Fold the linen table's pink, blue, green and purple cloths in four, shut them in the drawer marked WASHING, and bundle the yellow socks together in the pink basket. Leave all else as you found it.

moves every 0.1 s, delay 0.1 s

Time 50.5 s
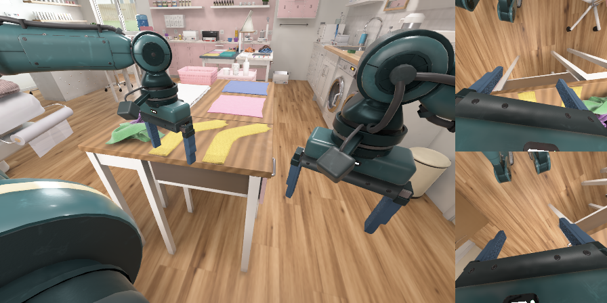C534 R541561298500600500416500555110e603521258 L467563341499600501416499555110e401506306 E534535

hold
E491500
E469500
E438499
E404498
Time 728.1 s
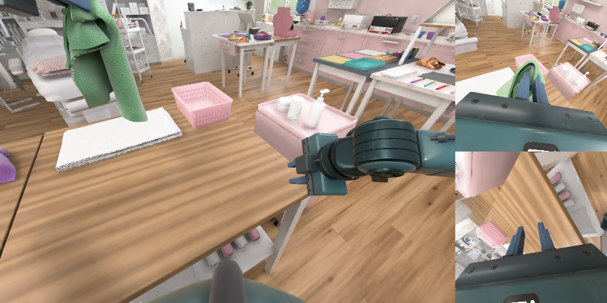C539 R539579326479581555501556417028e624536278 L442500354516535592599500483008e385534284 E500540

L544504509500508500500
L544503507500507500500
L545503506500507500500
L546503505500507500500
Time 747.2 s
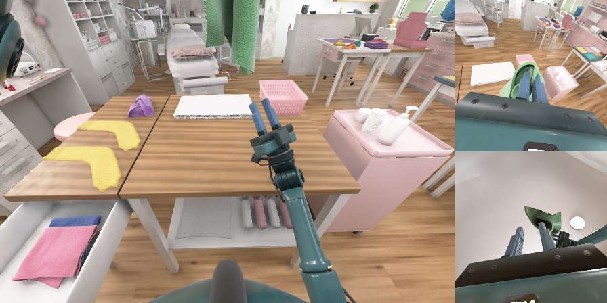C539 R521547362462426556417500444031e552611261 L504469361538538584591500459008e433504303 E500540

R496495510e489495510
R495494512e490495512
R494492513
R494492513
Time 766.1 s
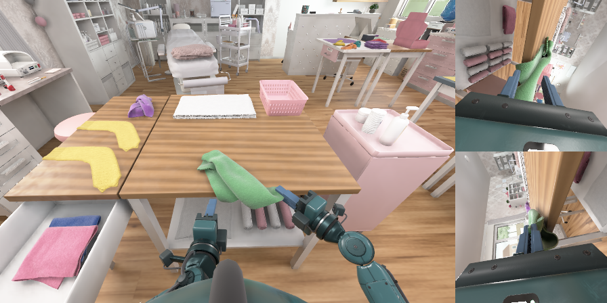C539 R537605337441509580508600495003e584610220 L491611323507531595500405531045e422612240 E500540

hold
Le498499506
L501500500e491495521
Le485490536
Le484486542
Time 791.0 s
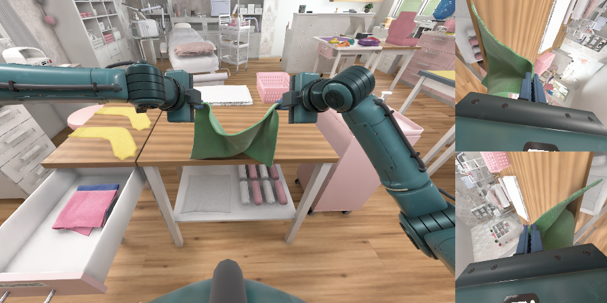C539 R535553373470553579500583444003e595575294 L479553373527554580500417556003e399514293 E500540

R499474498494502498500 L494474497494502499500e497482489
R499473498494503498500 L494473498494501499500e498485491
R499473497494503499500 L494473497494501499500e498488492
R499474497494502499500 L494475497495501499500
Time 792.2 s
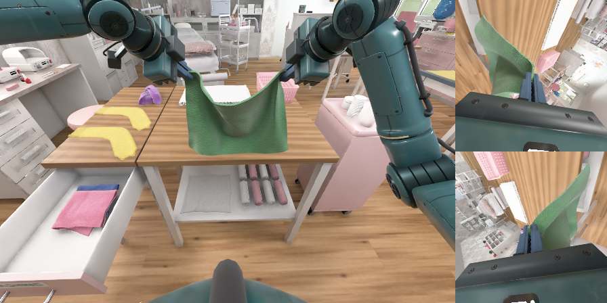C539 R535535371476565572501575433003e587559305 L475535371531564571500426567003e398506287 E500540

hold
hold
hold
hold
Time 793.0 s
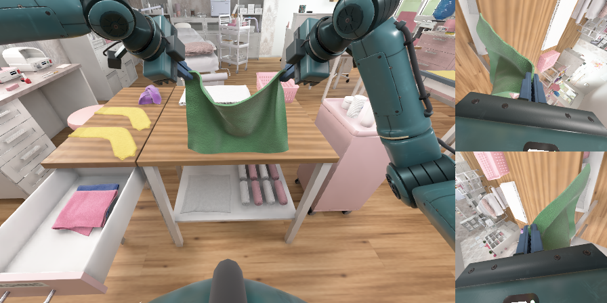C539 R535535371476565572501575433003e587559305 L475535371531564571500426567003e398506287 E500540

hold
hold
hold
hold
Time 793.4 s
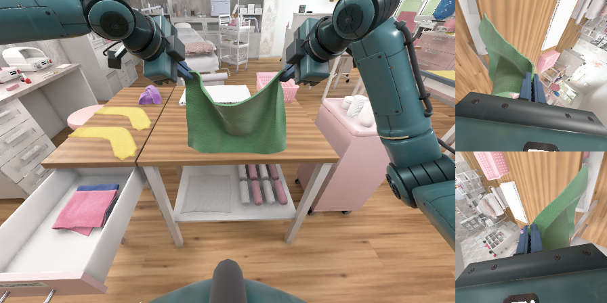C539 R535535371476565572501575433003e587559305 L475535371531564571500426567003e398506287 E500540

hold
hold
hold
hold
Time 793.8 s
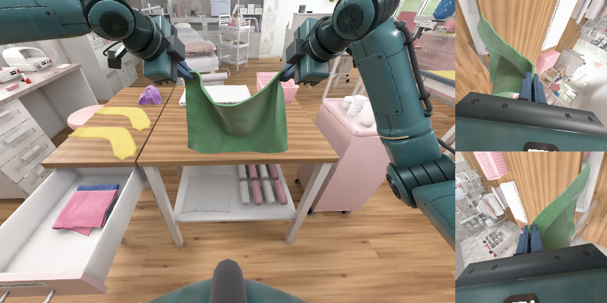C539 R535535371476565572501575433003e587559305 L475535371531564571500426567003e398506287 E500540

hold
hold
hold
hold
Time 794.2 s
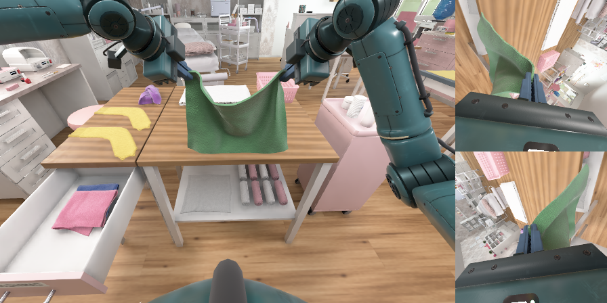C539 R535535371476565572501575433003e587559305 L475535371531564571500426567003e398506287 E500540

hold
hold
hold
hold
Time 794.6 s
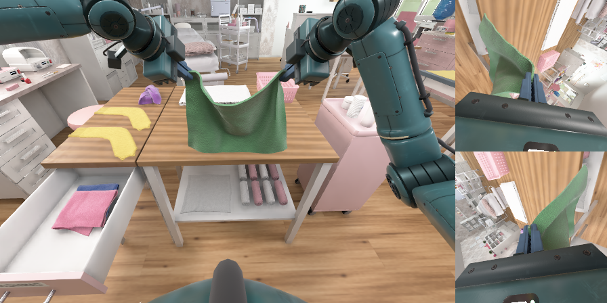C539 R535535371476565572501575433003e587559305 L475535371531564571500426567003e398506287 E500540

hold
hold
hold
hold
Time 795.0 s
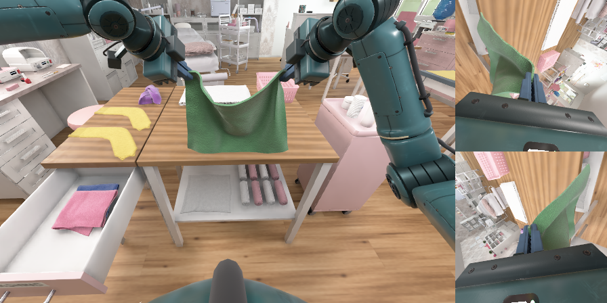C539 R535535371476565572501575433003e587559305 L475535371531564571500426567003e398506287 E500540

hold
hold
hold
hold
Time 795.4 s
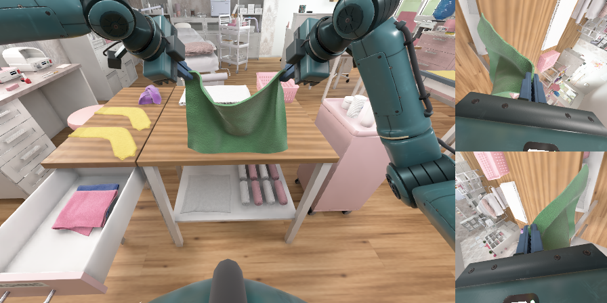C539 R535535371476565572501575433003e587559305 L475535371531564571500426567003e398506287 E500540

hold
hold
R501502500499500500500 L498502500
R502504499 L496504500499500500500
R503506499498500501500 L494506499
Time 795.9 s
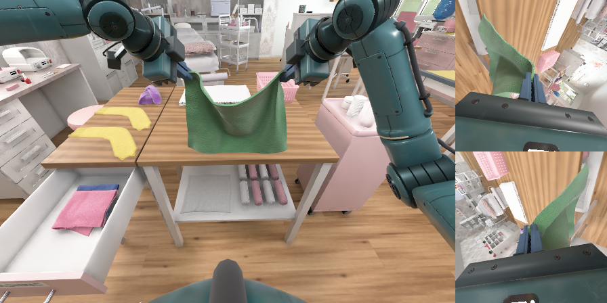C539 R535536371476565572501574433003e587559305 L474536371531564571500426567003e397506287 E500540

R504506498498500501500 L493507498498500500500
R504507498498500500500 L492507498498500500500
R504508498498500500500 L492507498498500500500
R503507499 L494506499
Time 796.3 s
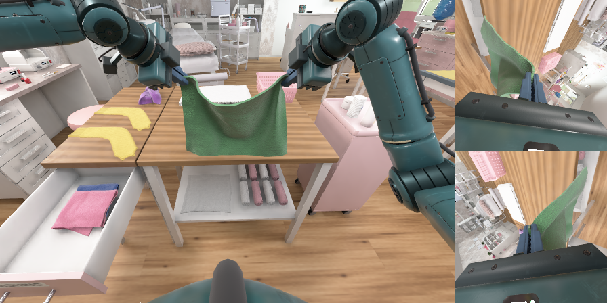C539 R537539370475567570500572431003e589561304 L471539370531565569500427569003e395508286 E500540

R502504499499500500500 L496504499
L498502500
L499501500499500500500
hold
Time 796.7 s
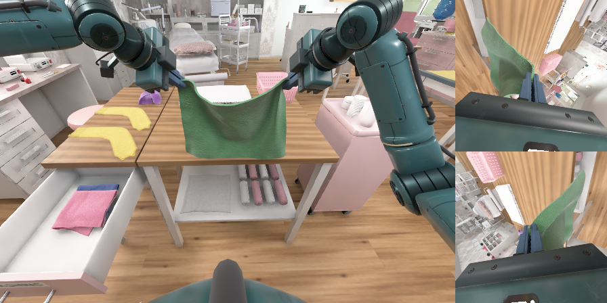C539 R537540370475567570500572430003e589562303 L470540370531566569500428569003e394509286 E500540

hold
R500500500
hold
hold
hold
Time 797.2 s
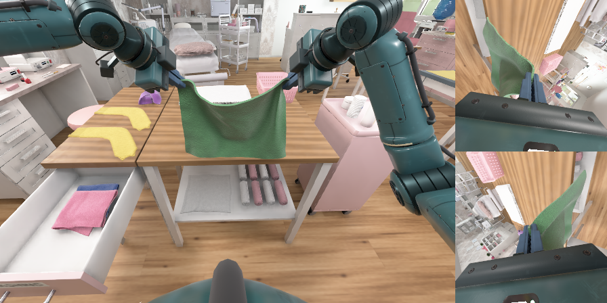C539 R537540370475567570500572430003e589562303 L470540370531566568500428570003e394509286 E500540

hold
hold
hold
hold
hold
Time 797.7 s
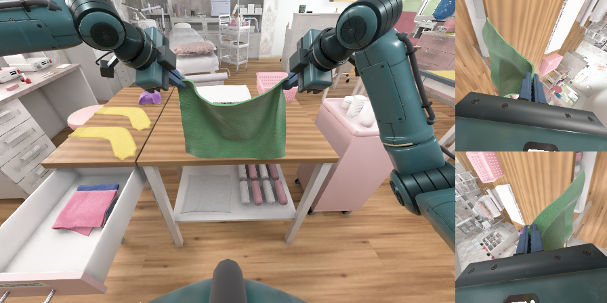C539 R537540370475567570500572430003e589562303 L470540370531566568500428570003e394509286 E500540

hold
R502502500499500500500 L498501499
R504504499 L496503499
R507506498499500500500 L493506499499500500500
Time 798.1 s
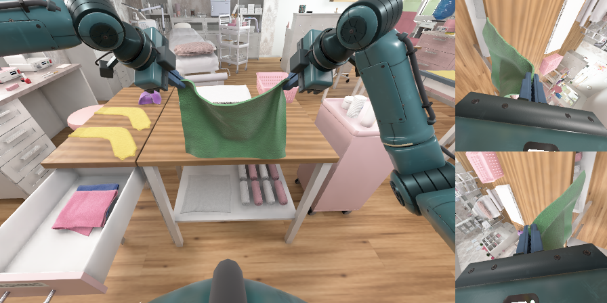C539 R538541370475568569500571430003e590562303 L469541370531566568500428570003e393509285 E500540

R508507498498500500500 L492508498498500500500
R509508498 L492508498498500500500e495501496
R508507498498501500500 L492507498498500500500
R507506498 L493505498
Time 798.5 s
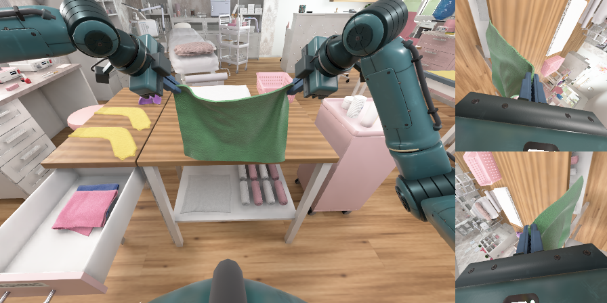C539 R541544369475569568500570428003e592564301 L466544369531568567500430571003e391510284 E500540

R505505499 L495505499
hold
hold
hold
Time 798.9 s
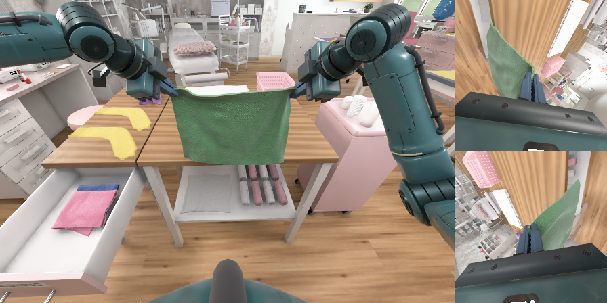C539 R543546369476570567500570428003e593565300 L464545369531568566500430572003e390511283 E500540

hold
hold
hold
hold
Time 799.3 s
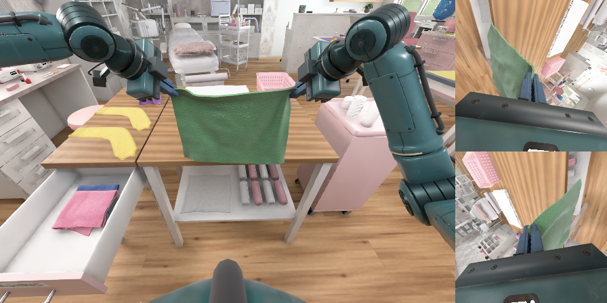C539 R543546369476570567500569428003e593565300 L464545369531568566500430572003e390511283 E500540

hold
hold
hold
hold
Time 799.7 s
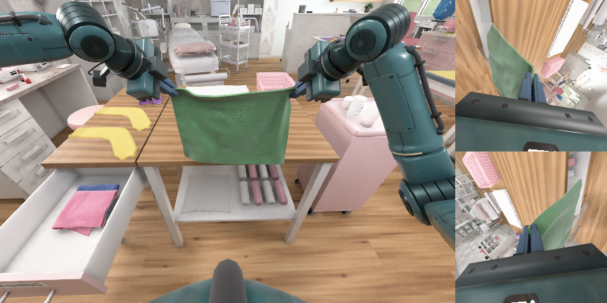C539 R543546369476570567500570428003e593565300 L464545369531568566500430572003e390511283 E500540

hold
hold
hold
hold
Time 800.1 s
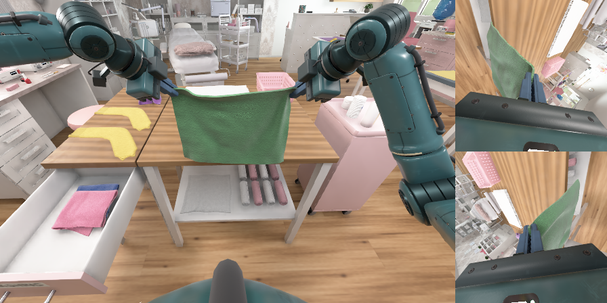C539 R543546369476570567500570428003e593565300 L464545369531568566500430572003e390511283 E500540

hold
hold
hold
hold
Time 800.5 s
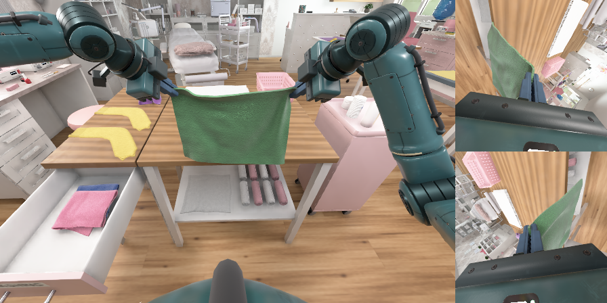C539 R543546369476570567500570428003e593565300 L464545369531568566500430572003e390511283 E500540

hold
hold
Re510492498
Re521482495
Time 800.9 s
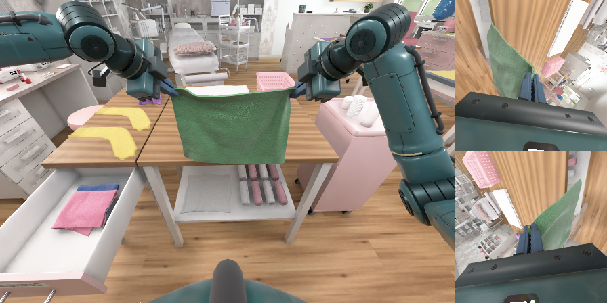C539 R542545369476570567500569428003e595563300 L464545369531568566500430572003e390511283 E500540

R501499500e525475493
Re525473491
R501499500e524472490
Re521472490
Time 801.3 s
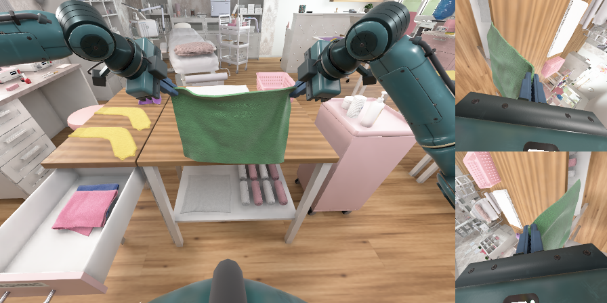C539 R543545369476570567500569428003e605552296 L464545369531568566500430572003e390511283 E500540

Re517471491
Re514473491
Re513472491
Re511472490 Le500501500
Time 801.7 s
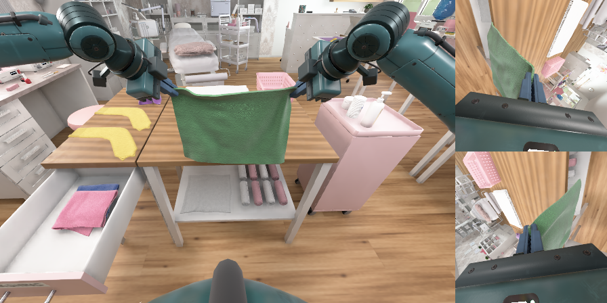C539 R542546369476570567500569428003e611540293 L464546369531568566500430572003e390511283 E500540

R501499500e508472491
Re507474491
Re505473491
Re504474491
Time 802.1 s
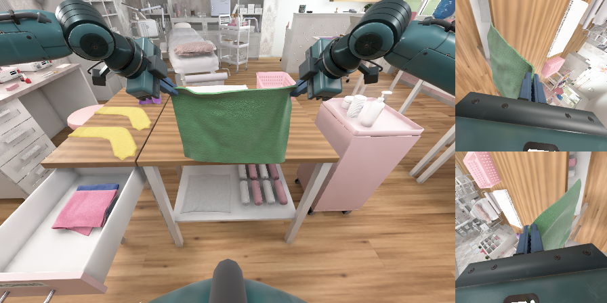C539 R543545369476570567500569428003e614528289 L464545369531568567500430572003e390511283 E500540

R500500500500500500500e502474491
R500499500e501484494
Re501494497
hold
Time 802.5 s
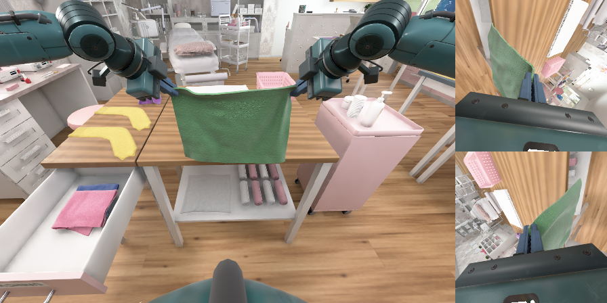C539 R543545369476570567500569428003e615521287 L464545369531568566500430572003e390511283 E500540

R500500500
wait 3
R500504498500501499500 L499504498
R500509497501502498500 L499509496
R501514496501503496500 L499514496500500499500
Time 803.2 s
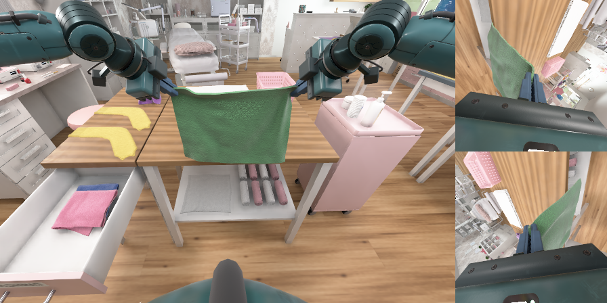C539 R543546368477570567500569428003e615521287 L464546368531568566500430572003e390512283 E500540

R501517495501504495500 L499517495500501499500
R501519496501505495500 L498519496500501499500
R500519497501505495500 L498520496500501499500e495507498
R500520498500504496500 L499520498e496506499
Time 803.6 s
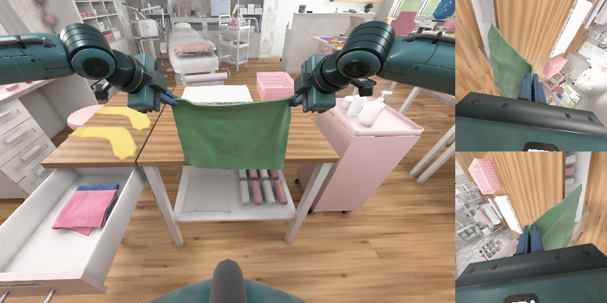C539 R543554367486570570500571429003e614523288 L464553366532567566500430571003e388515282 E500540

R500520499500502497500 L500520499500501499500e497507500
R500520499500501499500 L500520500501500500500e498507501
R500520500501500500500 L499520500501500500500
R500519500501500500500 L500519499
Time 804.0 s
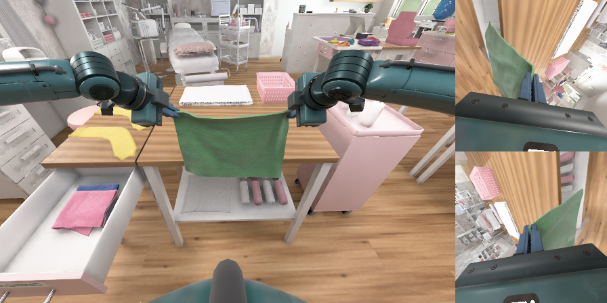C539 R543562366491570571500571430003e613526289 L464562366533566567500429571003e387518283 E500540

R500520499 L500519499
R500515499 L500515500501500500500
R501511500501500500500 L500510500
L500505500
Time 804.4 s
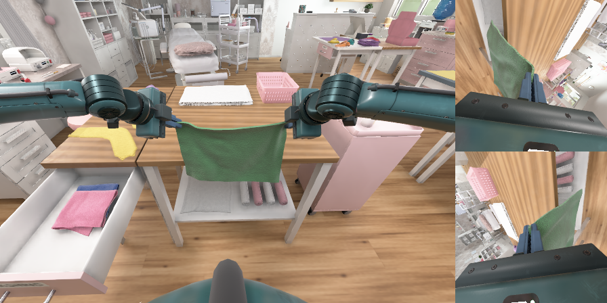C539 R543569366491569572501572430003e614529289 L464569366534566567500428570003e386522283 E500540

R500502500
hold
hold
hold
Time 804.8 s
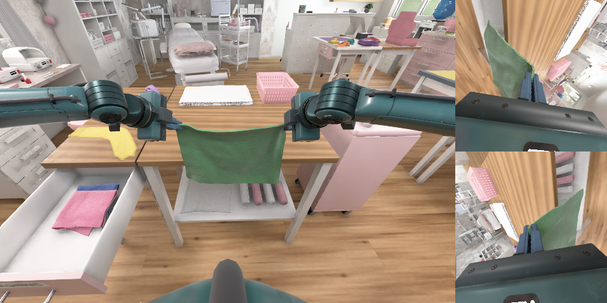C539 R543570366491569572500572431003e614529290 L464570366534566568500428570003e386522283 E500540

hold
hold
hold
B506500500
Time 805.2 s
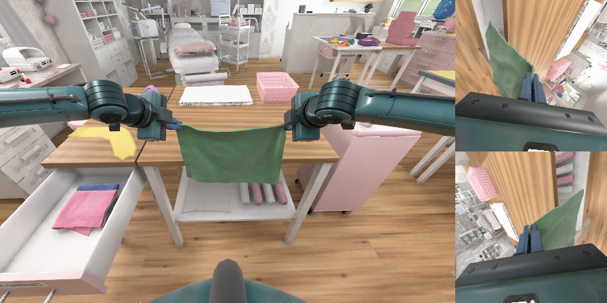C539 R543570366491569572500572431003e614529290 L464570366534566568500428570003e386522283 E500540

B518500500
B534500500
B547499499
B555499499
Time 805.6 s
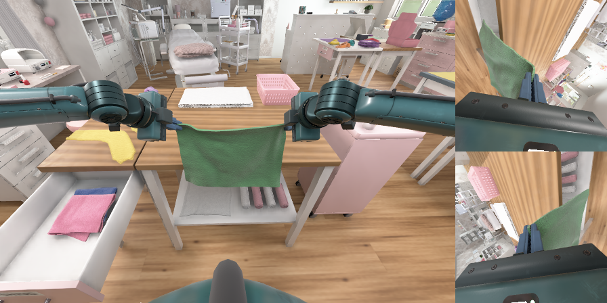C539 R543570366491569572501573431003e614529293 L464570366534565568500428570003e387522287 E500540

B557499499
B552500499
B542500499
B528500500
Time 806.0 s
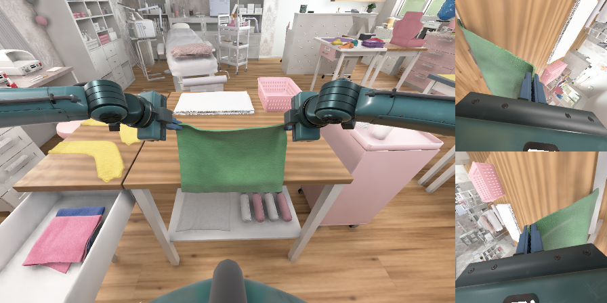C539 R543571366491569572501572431003e614529291 L464570366534566567500429570003e386522285 E500540

hold
hold
hold
hold
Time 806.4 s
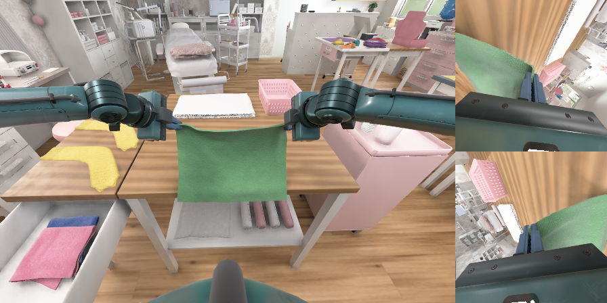C539 R543570367491569572501572431003e614529290 L464570366534566568500428570003e386522284 E500540

hold
hold
hold
hold
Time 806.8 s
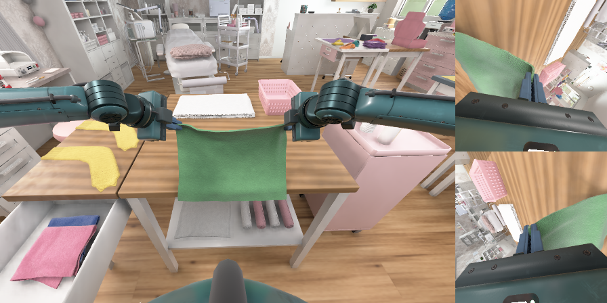C539 R543570366491569572501572431003e614529290 L464570366534566568500428570003e386522284 E500540

hold
hold
hold
hold
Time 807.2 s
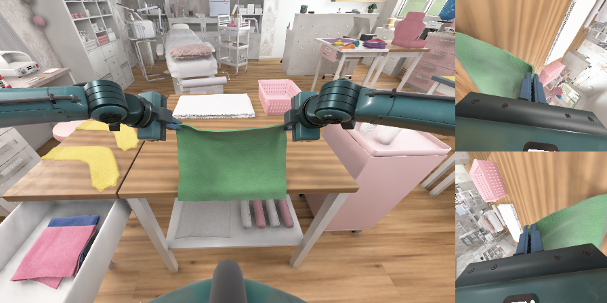C539 R543570366491569572501572431003e614529290 L464570366534566568500428570003e386522283 E500540

hold
hold
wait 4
R500504504 L500504504
R500508509 L500508509
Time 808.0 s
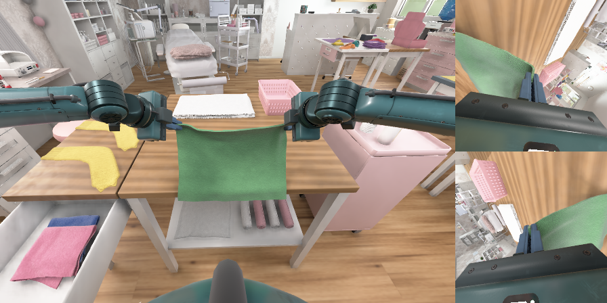C539 R543570367491569572500572431003e614529290 L464570366534566568500428570003e387522284 E500540

R500513514499500500500 L499513515
R500515517 L499516518
R500517519499500500500 L499517519499500499500
R500516519 L500516519
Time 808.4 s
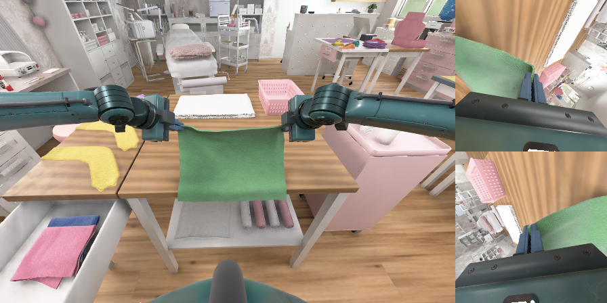C539 R543576373491569571500572430003e611532293 L463576372534566567500429570003e390525288 E500540

R500516519499500500500 L499515520
R500515520 L499515520500499500500
R500515520 L499515521499499500500
R500514521499500500500 L501514521
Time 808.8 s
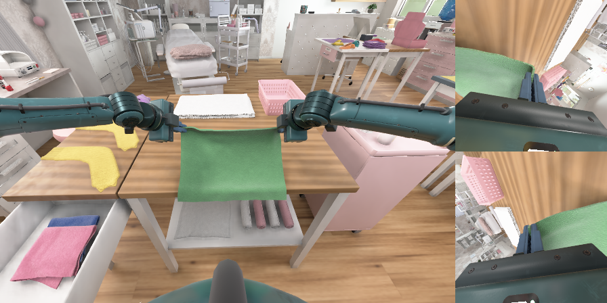C539 R543583382491570571500571429003e606535297 L463583381534566567499429571003e394528293 E500540

R501513521 L500513522e515505513
R500512521 L500513522e515505512
R501512521 L500512522e516505512
R501513522 L500513521499500500500
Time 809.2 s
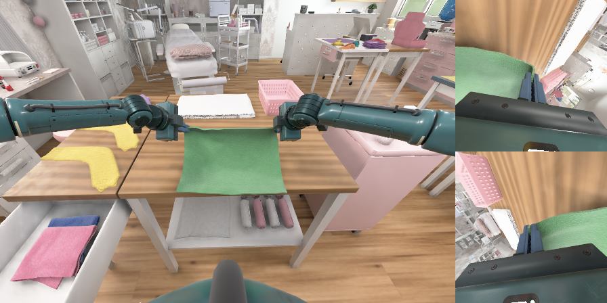C539 R543588391491571570500570429003e601538301 L463589390534567566500430571003e401530298 E500540

R500512522 L500512522
R500511522499500500500 L500511523
R501510522e481504511 L500511523
R501510522e480504511 L499510522
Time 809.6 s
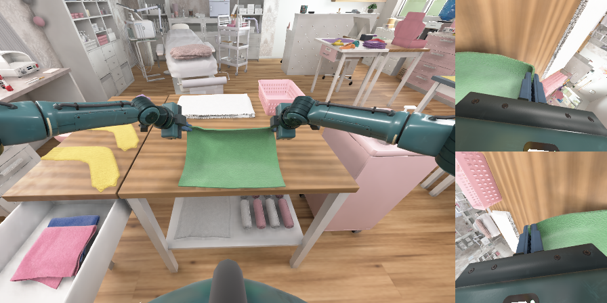C539 R543593401491571569500570428003e593541305 L463593400534567566500430572003e408536303 E500540

R500508518 L499508518
R500505512 L500505513499499500500
L500503506
R500501501 L500501502500500500500
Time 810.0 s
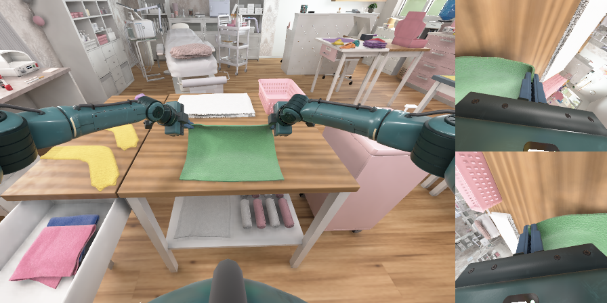C539 R543596407491571569500570428003e588542307 L463596407534568565499431572003e413540305 E500540

hold
hold
L500500499
hold
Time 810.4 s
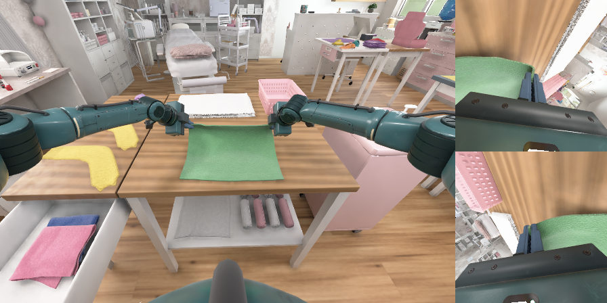C539 R543596407491571569500570428003e588542307 L463596407534568565500431572003e413540305 E500540

R500498498 L499499498
R501497494 L499497494e495491498
R501495489 L499495489501500500500
R501494485501500499500 L499494484
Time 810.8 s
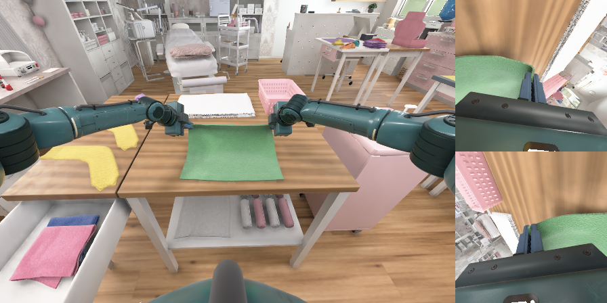C539 R543596406491571569500570428003e591541306 L463596405534567566500430572003e410538304 E500540

R501495483 L499496482501500500500
R501496482501500500500 L498496481501500500500
R501497481502500500500 L499497480502500500500
R501499481502500500500 L499499481502500500500
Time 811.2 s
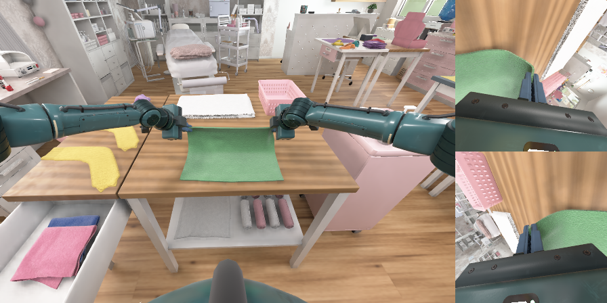C539 R543594398491570571501571430003e598540303 L462594398534566567500429570003e404533300 E500540

R501501482502500500500 L499502481502500500500
R501503482503500500500 L498504482503500500500
R500504482503500500500 L498504482503500500500
R500506482503500500500 L499505482503500500500
